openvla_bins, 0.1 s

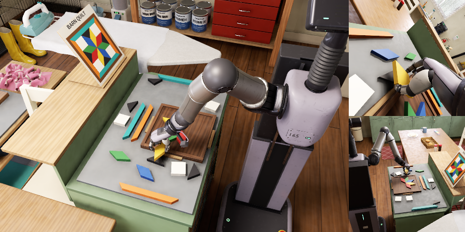R -59 132 1163, 0 70 71, -100 -1 0, 22, tips 13 14 104, 13 60 105, 5 38 53, -8 36 47. Base. Camera 1846, 0 -70 -71

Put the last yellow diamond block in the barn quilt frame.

135 118 137 128 114 113 22 128 128 128 128 128 128 128 128 128 128 128 128 128 128 128
